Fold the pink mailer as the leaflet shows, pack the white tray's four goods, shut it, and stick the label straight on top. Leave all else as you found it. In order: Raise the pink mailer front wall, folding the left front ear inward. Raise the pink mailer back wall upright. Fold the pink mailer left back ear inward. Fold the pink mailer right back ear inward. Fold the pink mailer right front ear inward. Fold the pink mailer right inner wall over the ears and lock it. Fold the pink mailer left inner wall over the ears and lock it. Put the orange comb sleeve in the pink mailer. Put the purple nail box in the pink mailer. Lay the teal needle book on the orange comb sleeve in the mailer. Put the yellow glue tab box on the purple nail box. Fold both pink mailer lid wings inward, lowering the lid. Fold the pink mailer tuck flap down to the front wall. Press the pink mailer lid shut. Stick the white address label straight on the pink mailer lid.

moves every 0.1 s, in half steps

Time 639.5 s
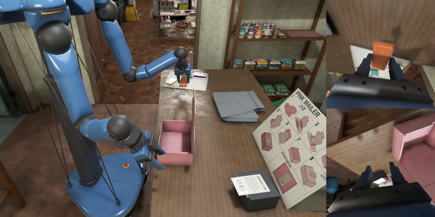C534 R495658398554582516508476597050e415647440 L528668572514593534402507521049e449646558

L467496376499542498500
L467496376499542498500
L467494375498542496500
L467494375498542496500
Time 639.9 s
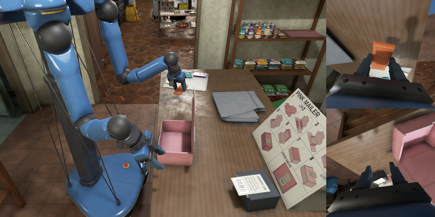C534 R495658398554582516508476597050e415647440 L521667544526593527414509550049e439648555

L467494375499542498500
L468496372498542501500
L471496370499542503500
L476500370502542504500
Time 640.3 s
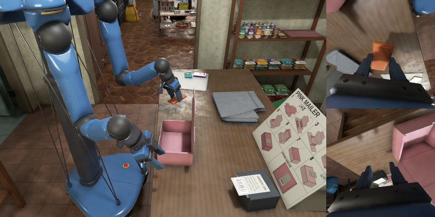C534 R495658398554582516508476597050e415647440 L515666516533592518434509575049e438648551

L480502370502540504500
L485504371503538507500
L488504369507538510500
L490506368506538508500
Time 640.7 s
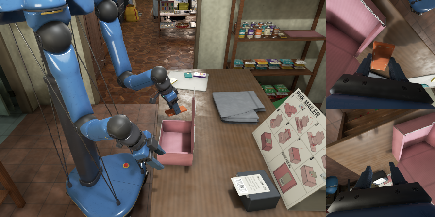C534 R495658398554582516508476597050e415647440 L512666488533594513458502591049e445645538

L493506369505540506500
L493506369502540504500
L493506369501540502500
L493506371500542500500
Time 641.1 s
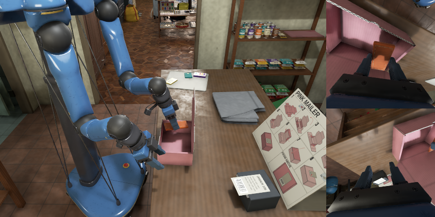C534 R495658398554582516508476597050e415647440 L511668460533594506487499599049e450638523

L493504375497540499500
L495504399497532499500
L495504427498522501500
L498502461498512501500
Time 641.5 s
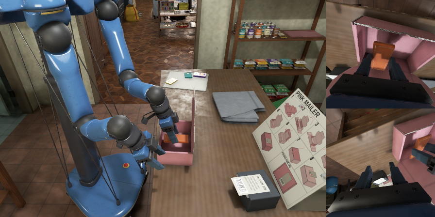C534 R495658398554582516508476597050e415647440 L510668440534594498508499600049e453631511

L499500487
hold
hold
L500528500
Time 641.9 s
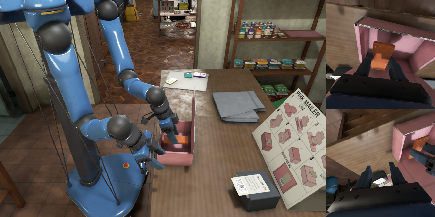C534 R495658398554582516508476597050e415647440 L510669440534594497509500600049e453630510

L499556498
L499566498
L499560498
L499548498
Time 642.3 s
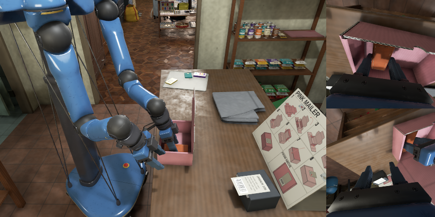C534 R495658398554582516508476597050e415647440 L510683439534594497508500600049e452631511

L499534498
L500526500
L498522501500502500514
L499514503
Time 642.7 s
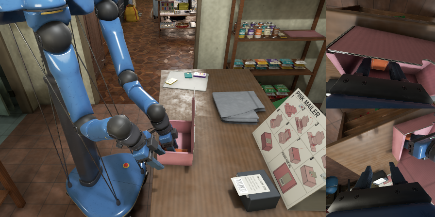C534 R495658398554582516508476597050e415647440 L510689439534594497509500600049e452631511

L500502500
hold
L500500500
hold
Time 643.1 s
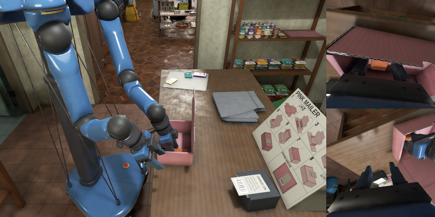C534 R495658398554582516508476597050e415647440 L510689439534594497509500600063e452631511

L500492500
L500462500
L501430502
L501412511
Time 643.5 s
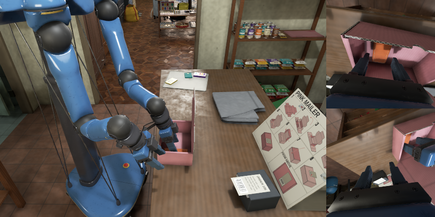C534 R495658398554582516508476597050e415647440 L510678440534594497509500600063e452631511

L501414526
L504440557
L509468591500502500500
L510488612500504500500
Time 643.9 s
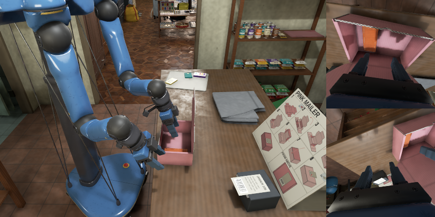C534 R495658398554582516508476597050e415647440 L511667454534594496511501599063e451636519

L509496621
L510498623502502499500
L510498623502504499500
L512498622
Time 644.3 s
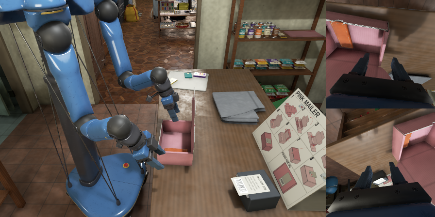C534 R495658398554582516508476597050e415647440 L513666481534594495513501599063e446644536

L515500623503502501508
L519502623503504501500
L525504621
L531506620500502500500
